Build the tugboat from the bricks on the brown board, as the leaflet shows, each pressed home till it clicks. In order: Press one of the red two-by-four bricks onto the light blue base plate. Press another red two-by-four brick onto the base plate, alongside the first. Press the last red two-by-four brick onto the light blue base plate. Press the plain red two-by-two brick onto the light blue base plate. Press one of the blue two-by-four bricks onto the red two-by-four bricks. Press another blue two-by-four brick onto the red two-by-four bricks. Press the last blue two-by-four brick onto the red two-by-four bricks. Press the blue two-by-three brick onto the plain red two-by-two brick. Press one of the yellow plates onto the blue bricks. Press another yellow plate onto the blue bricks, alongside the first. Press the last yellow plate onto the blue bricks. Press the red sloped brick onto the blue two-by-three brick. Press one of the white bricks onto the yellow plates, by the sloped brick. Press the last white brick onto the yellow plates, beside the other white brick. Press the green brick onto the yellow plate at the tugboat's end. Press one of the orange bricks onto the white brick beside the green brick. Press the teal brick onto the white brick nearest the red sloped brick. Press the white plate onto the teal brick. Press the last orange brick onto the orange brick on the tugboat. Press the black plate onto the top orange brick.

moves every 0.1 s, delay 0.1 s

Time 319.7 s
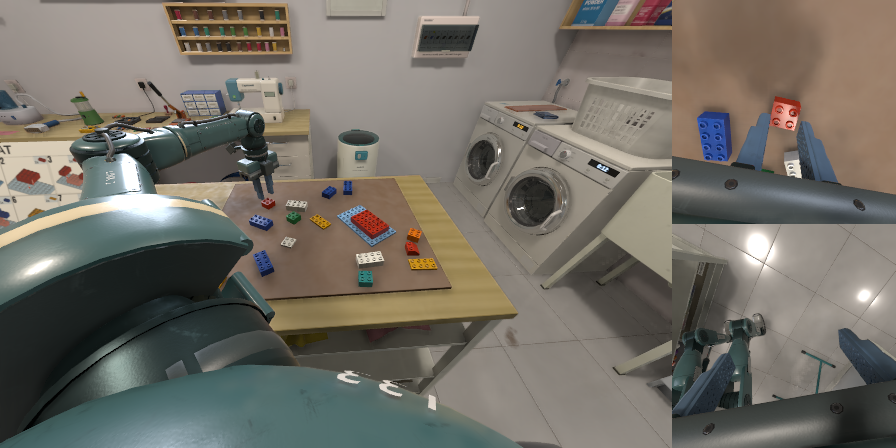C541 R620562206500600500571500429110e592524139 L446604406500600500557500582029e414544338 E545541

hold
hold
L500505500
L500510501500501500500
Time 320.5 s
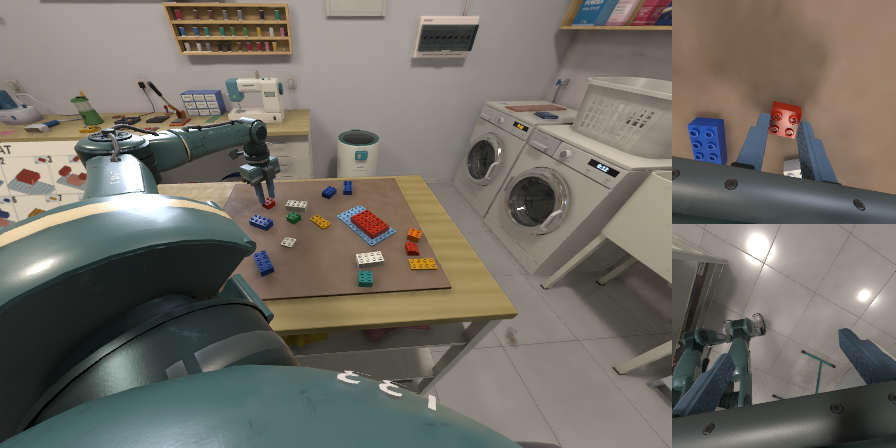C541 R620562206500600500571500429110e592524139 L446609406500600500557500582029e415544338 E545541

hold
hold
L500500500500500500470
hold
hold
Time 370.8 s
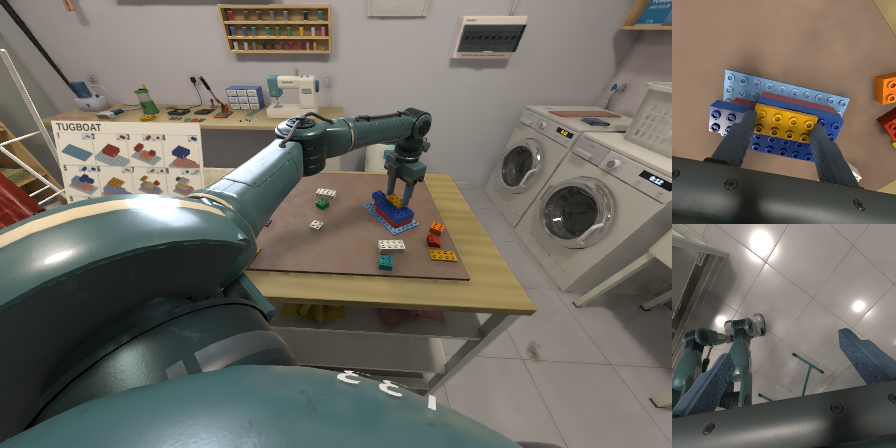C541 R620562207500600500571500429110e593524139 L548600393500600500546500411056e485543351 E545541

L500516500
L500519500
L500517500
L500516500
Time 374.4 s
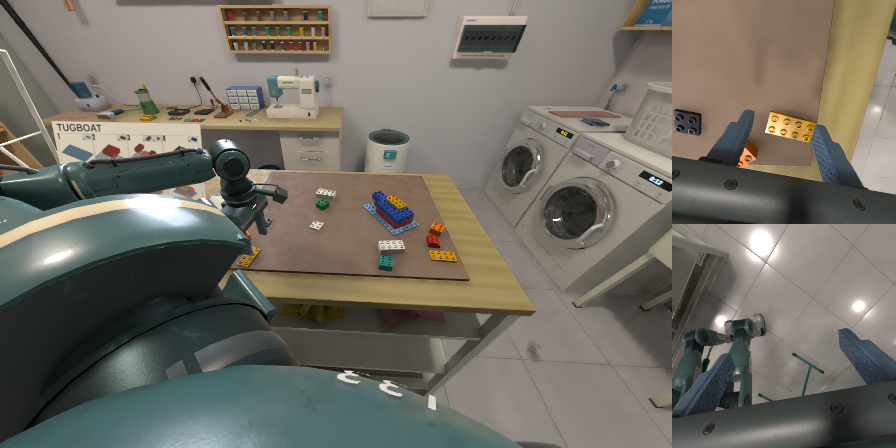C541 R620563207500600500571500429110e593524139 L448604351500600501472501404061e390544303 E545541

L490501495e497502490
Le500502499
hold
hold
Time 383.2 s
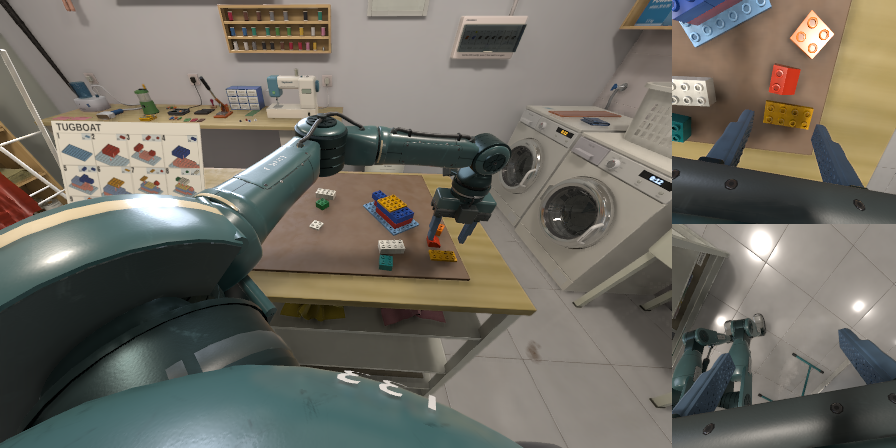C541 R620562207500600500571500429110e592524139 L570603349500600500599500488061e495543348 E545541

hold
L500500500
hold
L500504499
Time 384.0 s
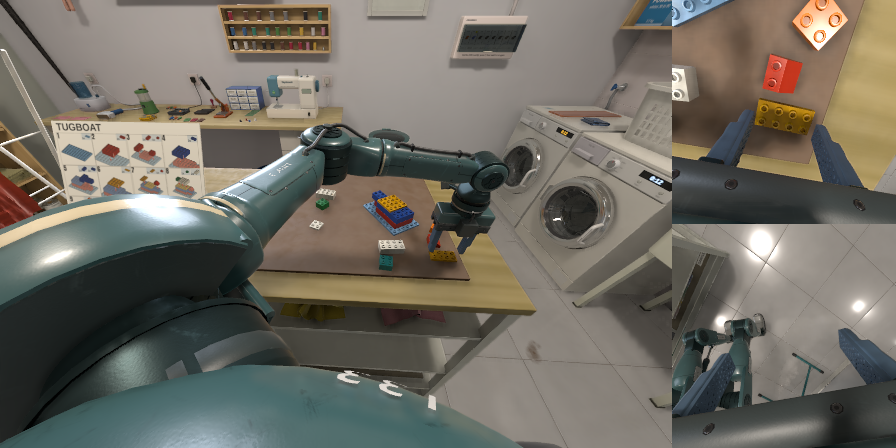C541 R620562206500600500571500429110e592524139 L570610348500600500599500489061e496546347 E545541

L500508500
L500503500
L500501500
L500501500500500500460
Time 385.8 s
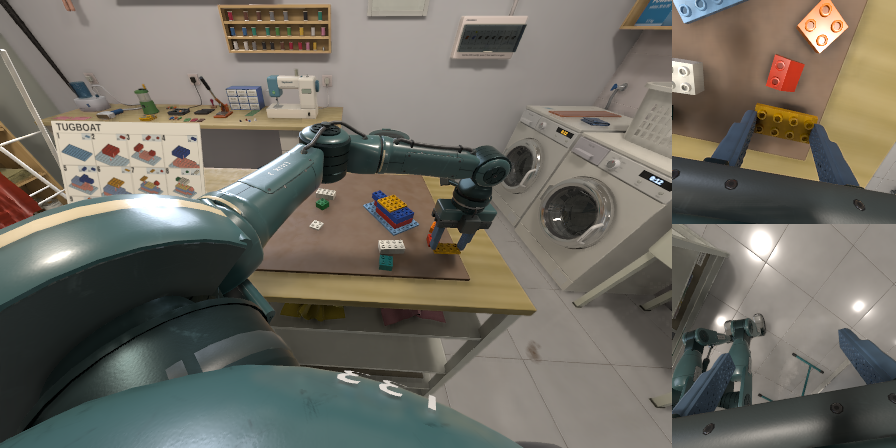C541 R620562206500600500571500429110e592524139 L569602350500600500600500500056e493541348 E545541

L478483534500484500500
L474492539500484500500
L474495540500483500500
L474497539500483500500
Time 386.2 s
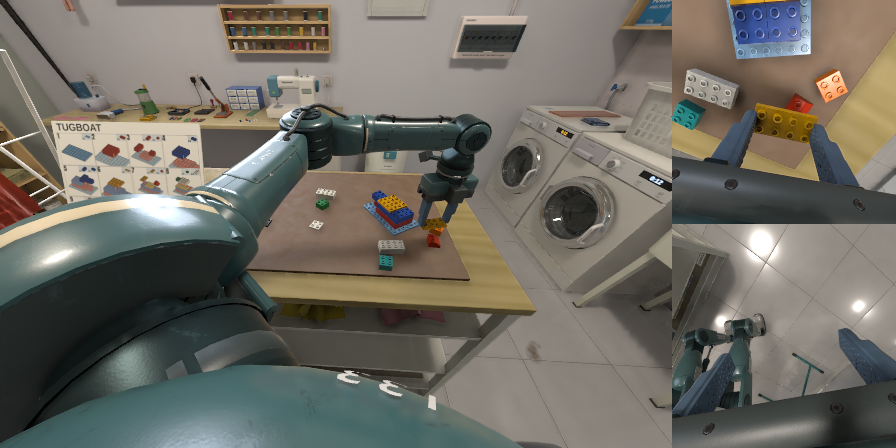C541 R620562206500600500571500429110e593524139 L560595364500600500597500524056e485539351 E545541

L475499537500485500500
L481505529501488500500e491499503
L488510518501492500500
L495508508500496500500
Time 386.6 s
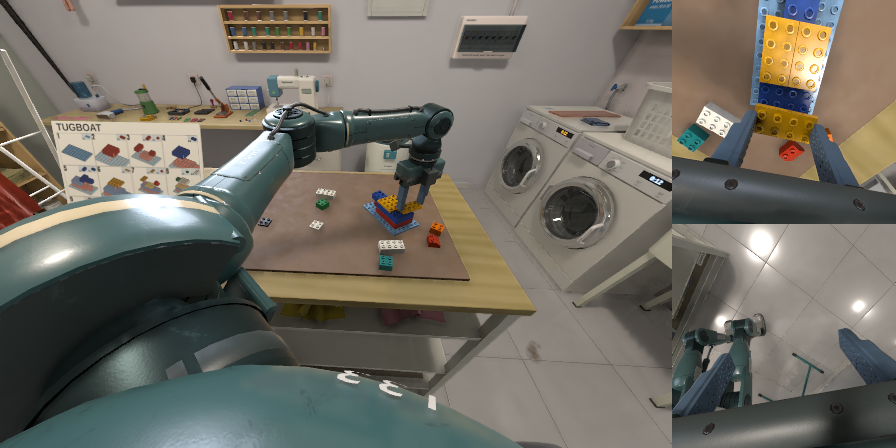C541 R620562206500600500571500429110e593524138 L551596378500600500590500544056e480540353 E545541

hold
hold
hold
hold
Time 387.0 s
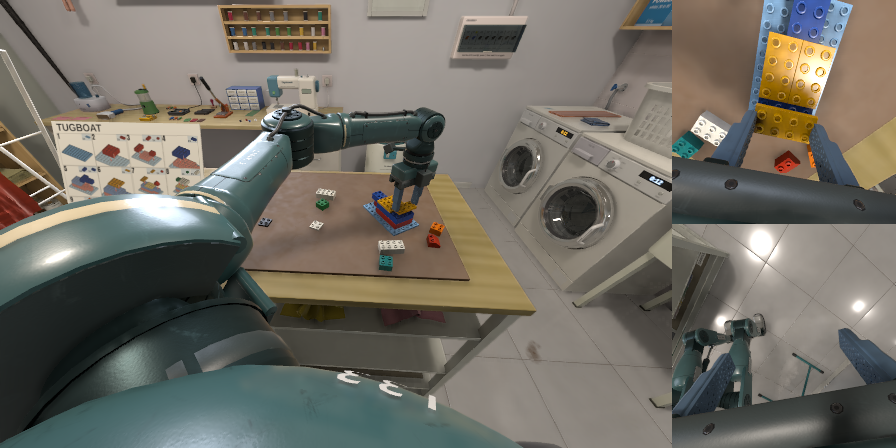C541 R620562206500600500571500429110e593524139 L550597380500600500589500545056e480540353 E545541

hold
L500503500
L499507500499500500500
L499508501
L499506501
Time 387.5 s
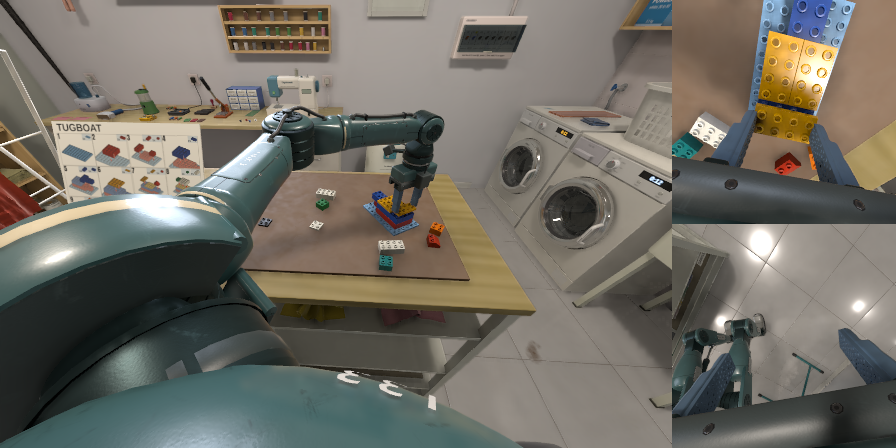C541 R620562206500600500571500429110e593524139 L550599380500600499589500545056e480542353 E545541

L500505500
L500505500
hold
hold
hold
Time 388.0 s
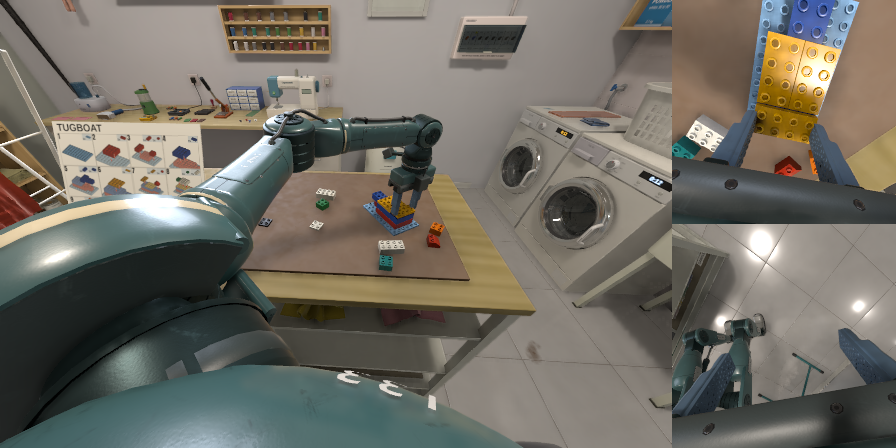C541 R620562207500600500571500429110e593524139 L550601380500600499589500545056e480542353 E545541

L500500500
L499499501
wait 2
L500501500
L500503500
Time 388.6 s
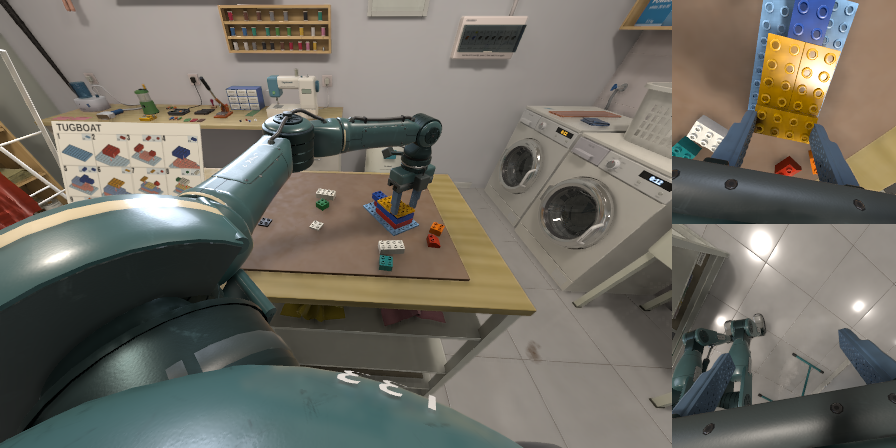C541 R620562206500600500571500429110e593524139 L550600380500600499589500545056e480542353 E545541

L500503500
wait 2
L500507500
L500512500
L500516500500500500500
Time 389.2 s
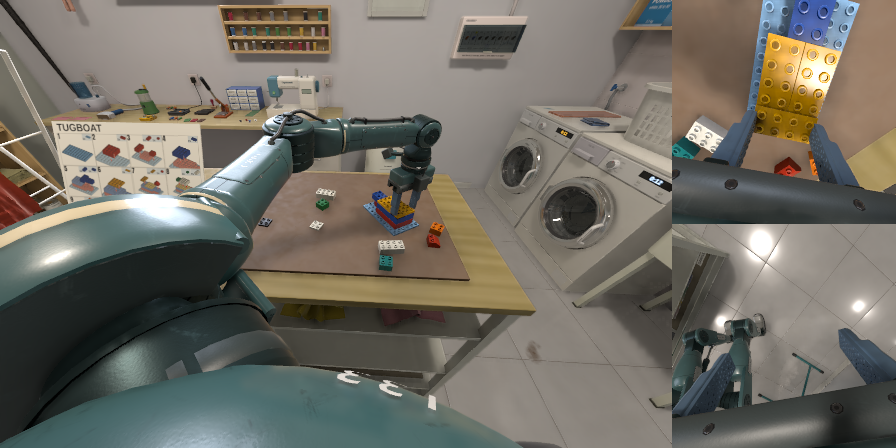C541 R620562207500600500571500429110e593524139 L550601381501600499589500546056e480543353 E545541

L500519500
L500517500
L500516500
L500509500
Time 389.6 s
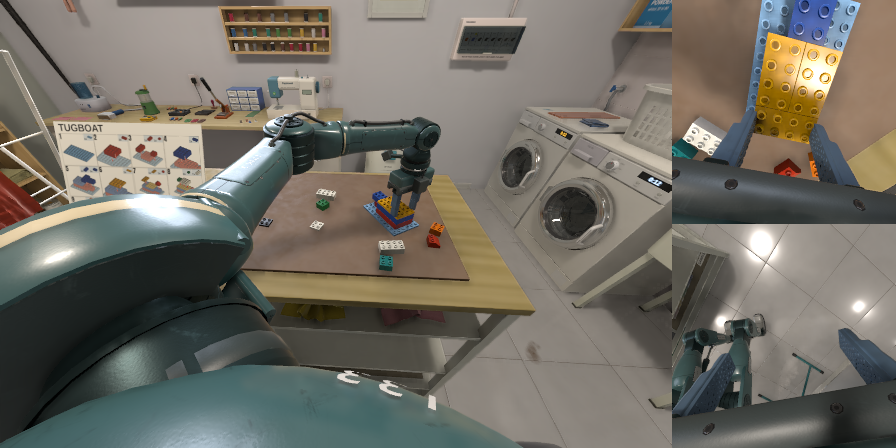C541 R620563207500600500571500429110e593524139 L550602381501600500589499546057e480543354 E545541

L500502500
L500501500
hold
L500501500
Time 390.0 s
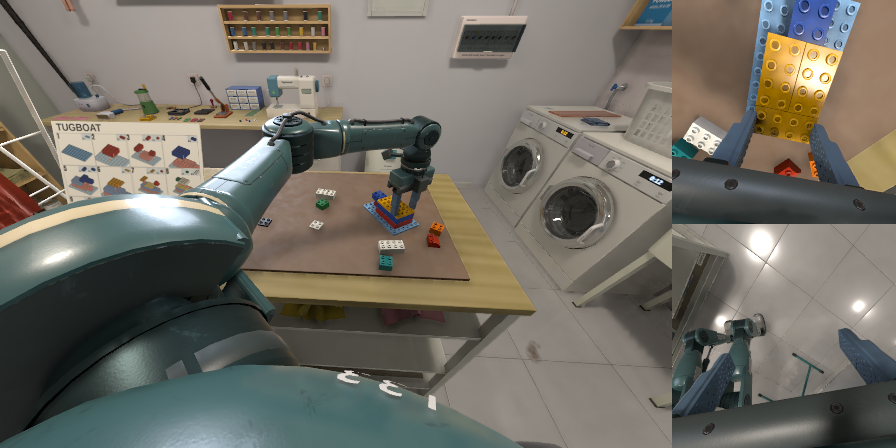C541 R620562207500600500571500429110e593524139 L550602380501600500589500546056e479543353 E545541

hold
L500501500499500500510
L500501500499500500508
hold
hold
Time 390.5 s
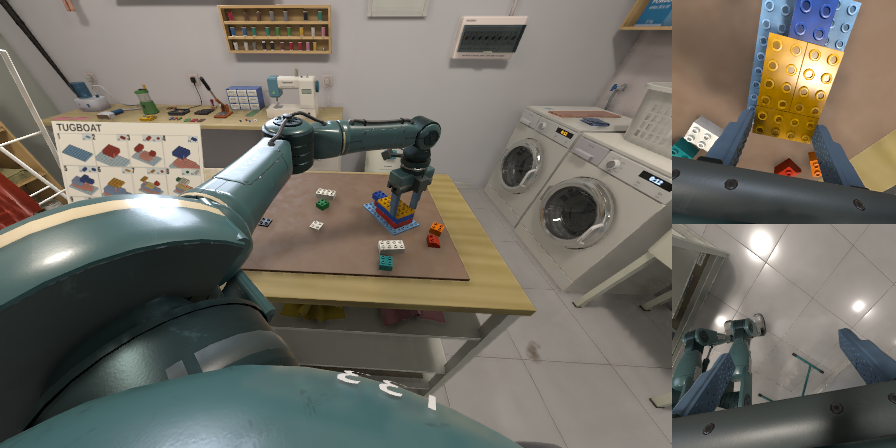C541 R620562207500600500571500429110e593524139 L550602380501600499589500546064e480543353 E545541

L500499500500501500500
L500493500500505500500
L500488500500510500500
L502488498500515500500
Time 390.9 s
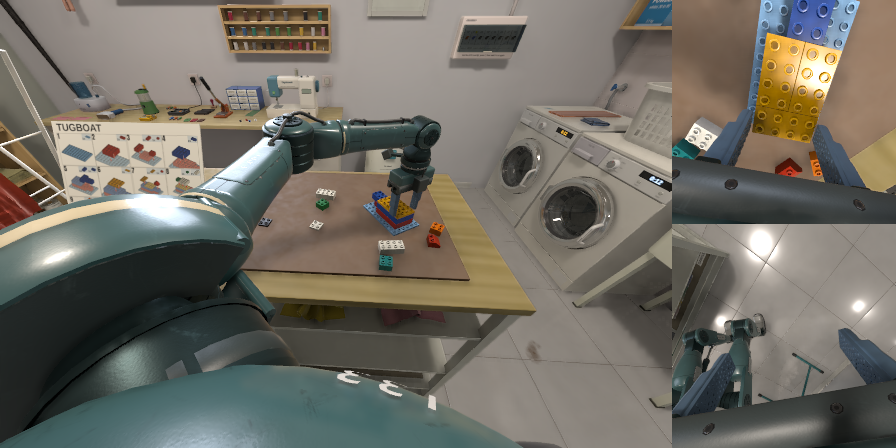C541 R620562206500600500571500429110e593524139 L550600380501600499591500541064e480542353 E545541

L503490497500518500479
L504492496500519500500
L505494495500519500500e504495499
L506496493500519500500e505494499
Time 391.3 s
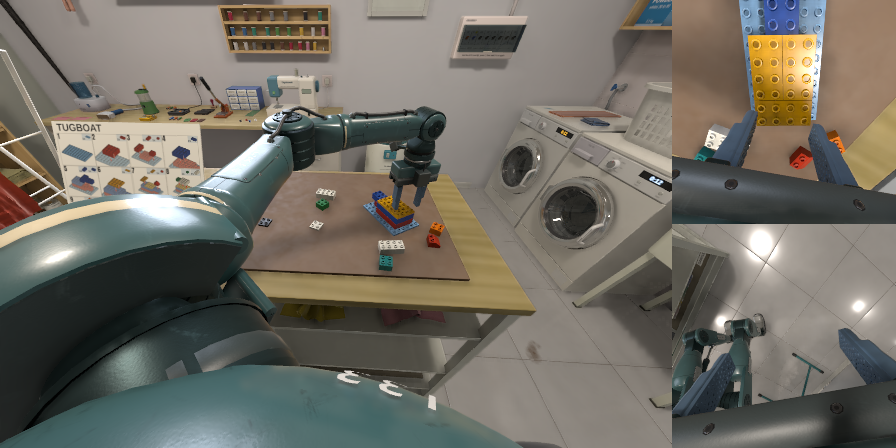C541 R620562206500600500571500429110e593524139 L551596379500600499599500516046e481541353 E545541

L507498492500519500500
L507500493500519500500
L507501493500519500500
L507501493500519500500
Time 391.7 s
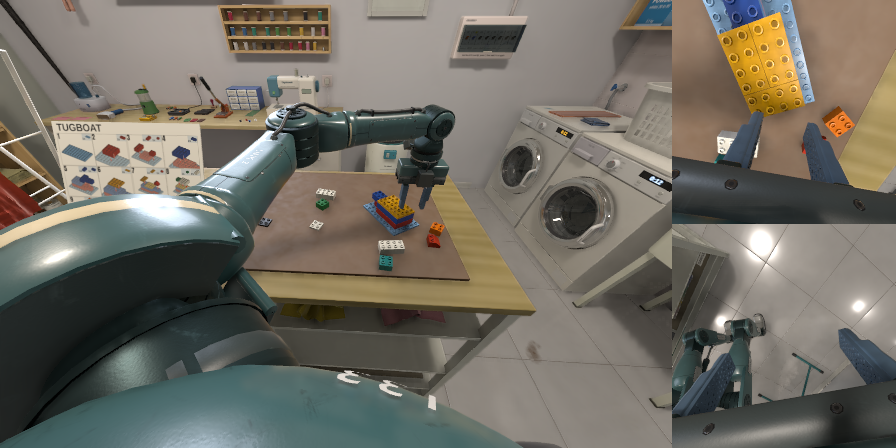C541 R620562206500600500571500429110e593524139 L554595376500600499599500487043e483540352 E545541

L507501492500519500500
L507501493500518500500
L507501493500518500500
L507501493500519500500
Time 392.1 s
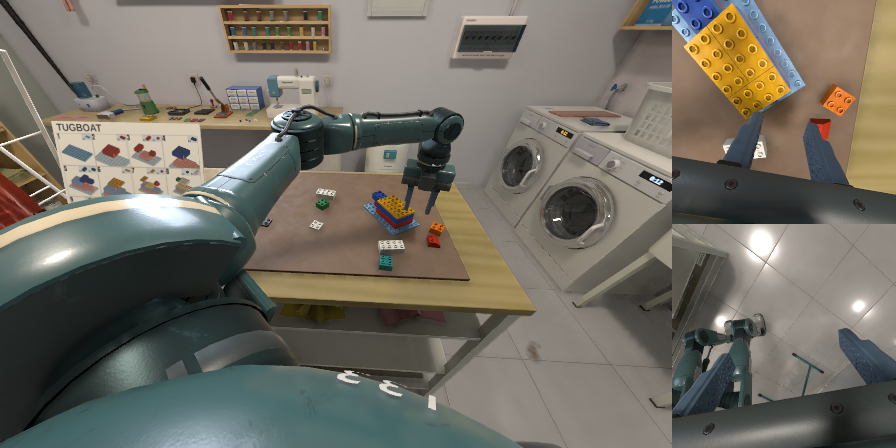C541 R620562206500600500571500429110e593524139 L557596372500600500592500460043e485541351 E545541

L507501493500519500500
L507501493500519500500
L507501493499519500500e506499498
L507501493499519500500e506498498
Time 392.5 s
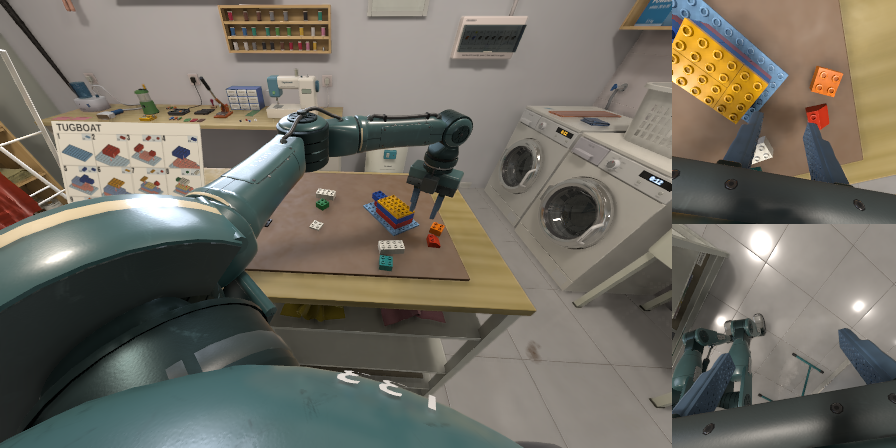C541 R620562206500600500571500429110e593524139 L560596369500600500577500436043e487541351 E545541

L507501493500519500500e506499498
L507501492500519500500e505501498
L507501493500518499500e505500499
L507501493500518499500
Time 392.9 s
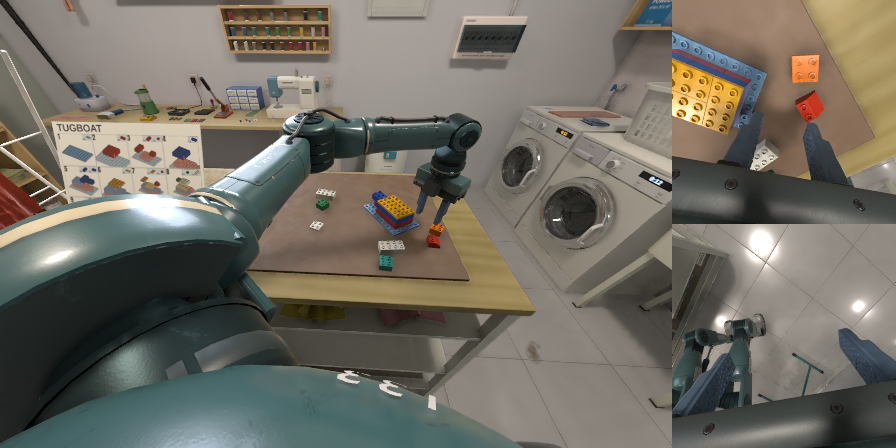C541 R620563206500600500571500429110e592524138 L563597366499600500555500417043e490541350 E545541

L506502493500519500500
L506503493500519500500
L507504494500519500500
L506505494500519500500
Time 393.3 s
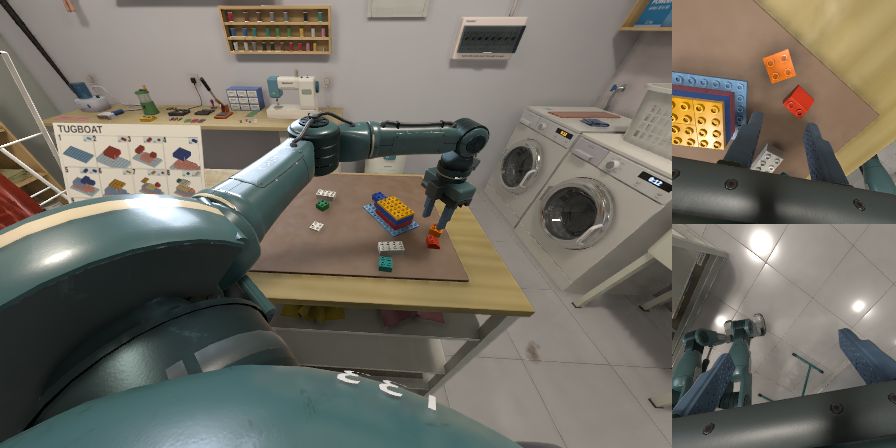C541 R620564206500600500571500429110e592524138 L566598363500600500530500405043e492543349 E545541

L505507494500519500500
L504508496500518500500
L503509497500518500500
L502510498500517500500
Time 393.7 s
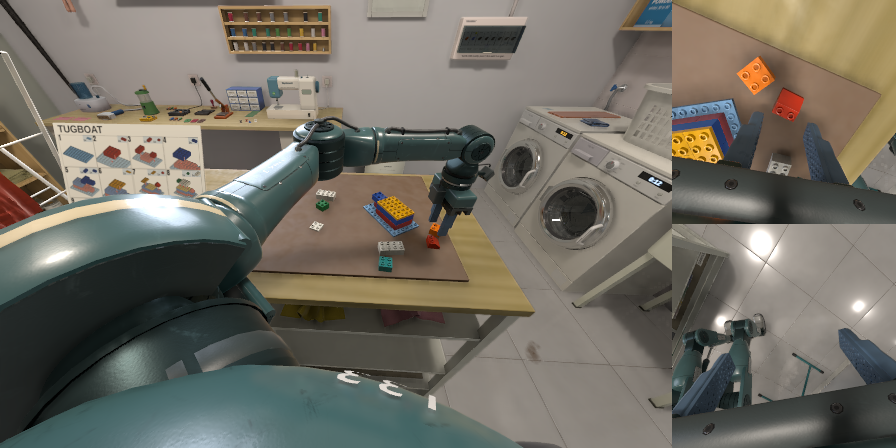C541 R620563206500600500571500429110e592524138 L568601361500600500502500400043e494545348 E545541

L501511499500515500500
L500508500500508500500
L500503500
hold
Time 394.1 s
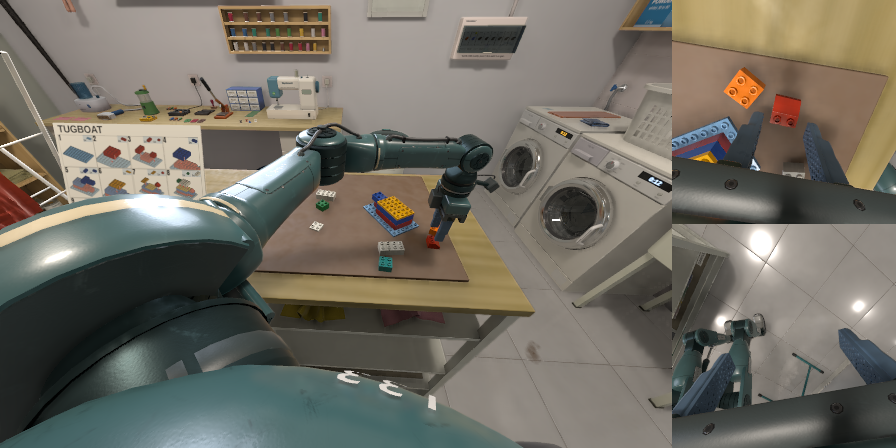C541 R620563206500600500571500429110e592524138 L568605360500600500485500401043e494546348 E545541

hold
L500504499500501500500
L500510499
L500517499
L500519500
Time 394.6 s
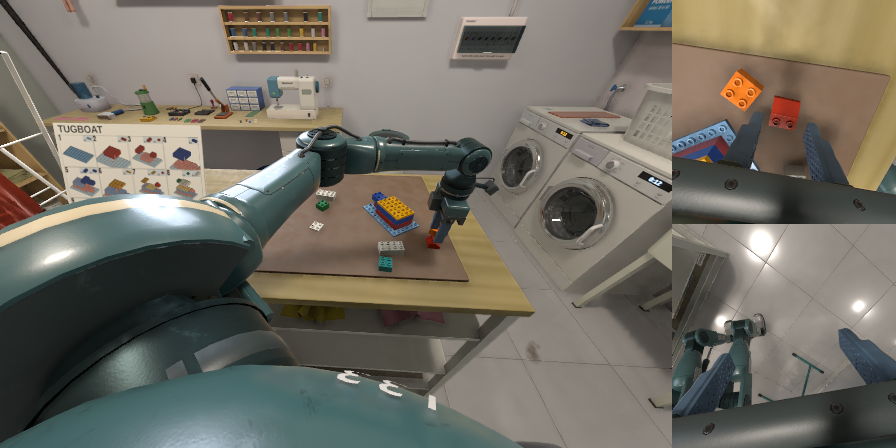C541 R620563206500600500571500429110e592524138 L568608360500600501484501401043e494548348 E545541

L500515500
L500508500
hold
hold
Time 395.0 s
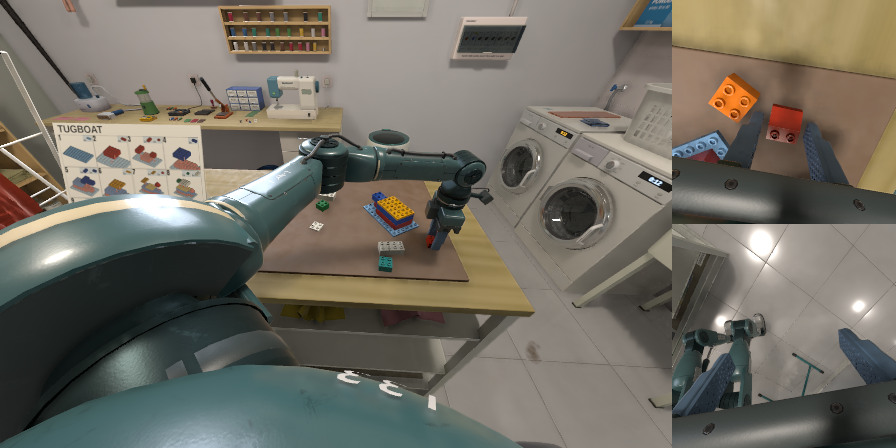C541 R620563206500600500571500429110e592524138 L568613360500600500484500401043e494550348 E545541

L500500500500500500460
L500500500500500500460
L500500500500500500460
hold
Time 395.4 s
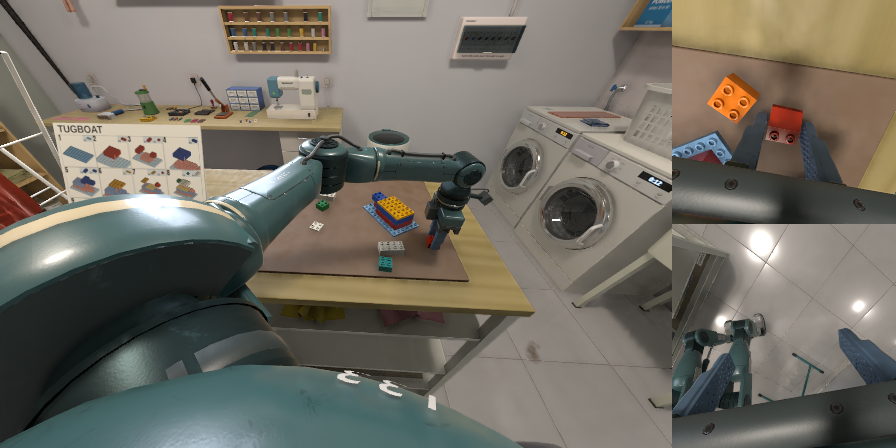C541 R620563206500600500571500429110e592524138 L568613360500600500484500401031e494550348 E545541

hold
hold
L500490500500496500500
L500481500500492500500
L500478500500487500500
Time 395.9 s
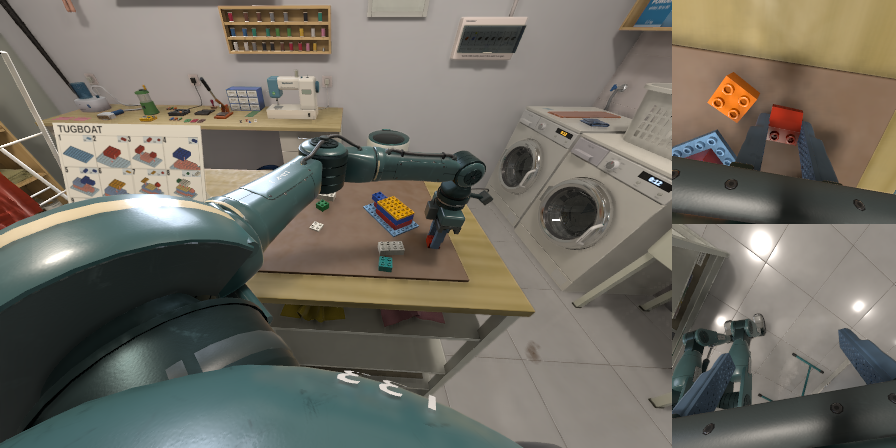C541 R620563206500600500571500429110e592524138 L568611360500600500488500401030e494549348 E545541

L499480501500483500500
L498481504500481500500
L496482506500480500500e496489502
L494484509500480500500
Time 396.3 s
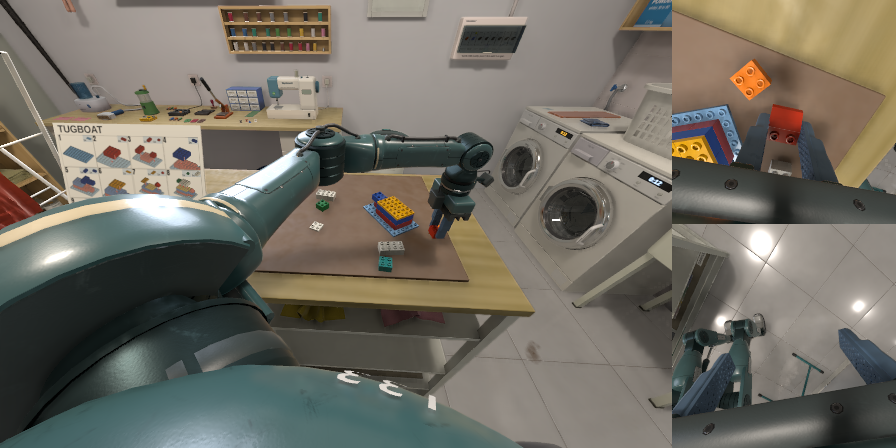C541 R620563206500600500571500429110e592525138 L568602361500600500513500401030e493545349 E545541

L492487511500481500500
L490491514500481500500
L489495515500481500500
L489498516500481500500
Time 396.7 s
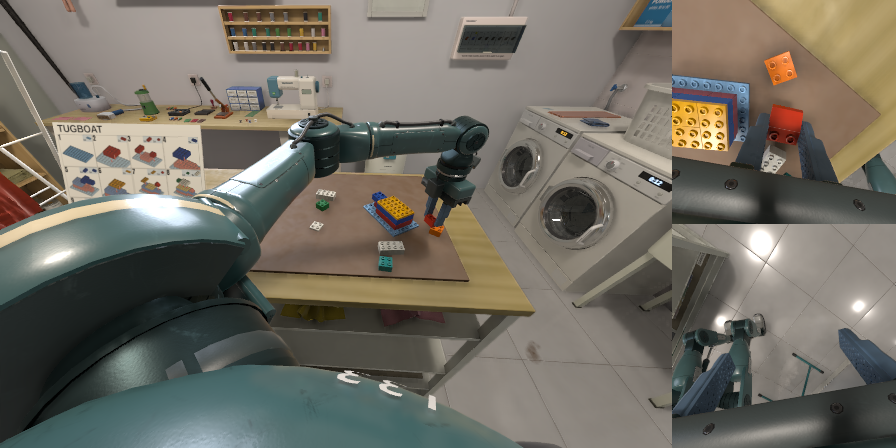C541 R620563206500600500571500429110e592524138 L564597366500600500541500409030e490543350 E545541

L489499516500481500500
L488500516500481500500
L488500516500481500500
L489500516500481500500e495498502
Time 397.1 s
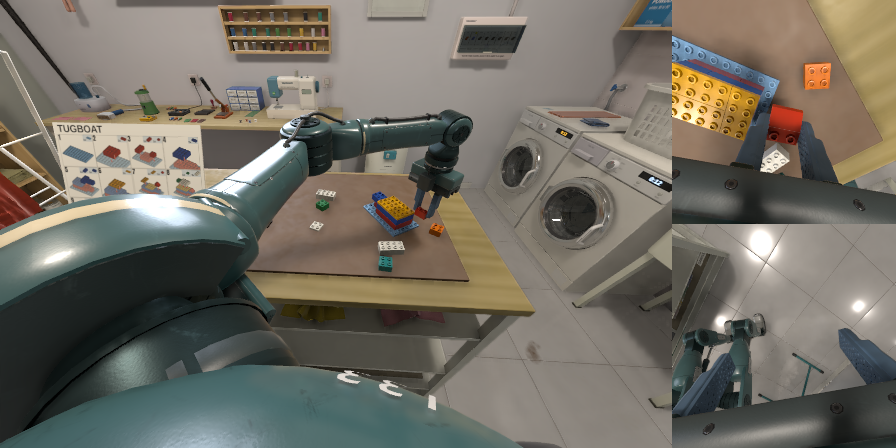C541 R620563206500600500571500429110e592524138 L559596373500600500566500425030e487543351 E545541

L489499516501481500500e494497502
L488499516501481500500e493497502
L488500516500481500500
L489499516500481500500
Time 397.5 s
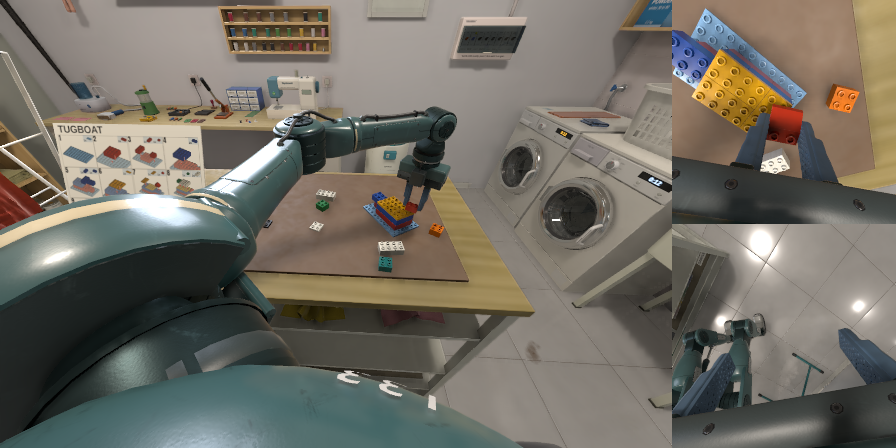C541 R620564206500600500571500429110e592524138 L554597380500600500584500446030e484542352 E545541

L489499516500481500500
L489499516500481500500
L489500516500481500500
L488500516501481500500
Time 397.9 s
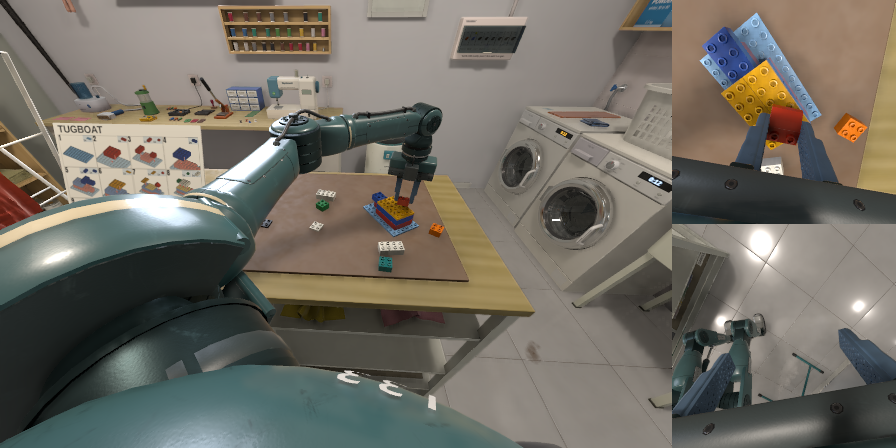C541 R620564206500600500571500429110e592524138 L550596387501600500596499473030e483543352 E545541

L488500516501481500500
L489499516500481500500
L489499516500481501500
L489499516500481501500
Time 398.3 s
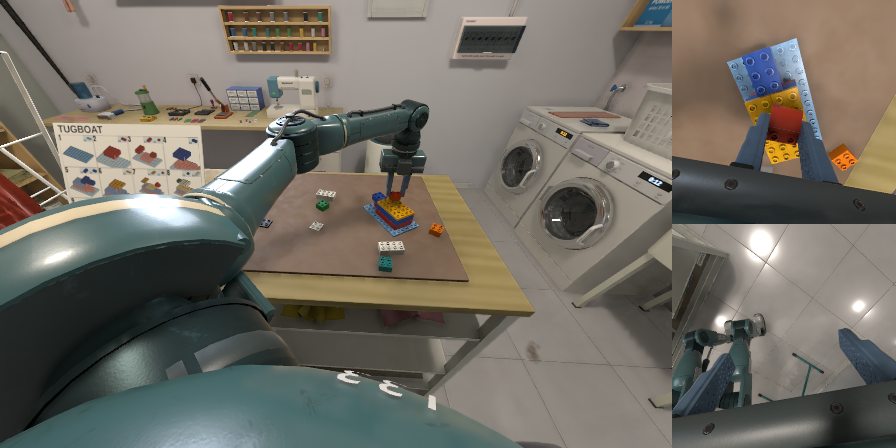C541 R620564206500600500571500429110e592524138 L545596395500600500600500501030e482543352 E545541

L489499516501481500500
L489500516501481500500
L489501516500481500500
L491506513500482500500
